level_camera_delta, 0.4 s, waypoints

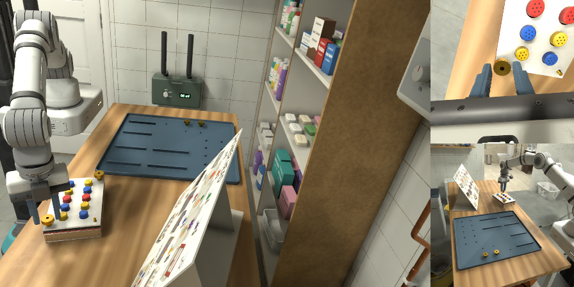R -329 534 534, 0 100 0, 87 0 49, 31. Base. Camera 614, 5 50 86, 99 -10 0

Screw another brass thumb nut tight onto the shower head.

R499501500500449500500
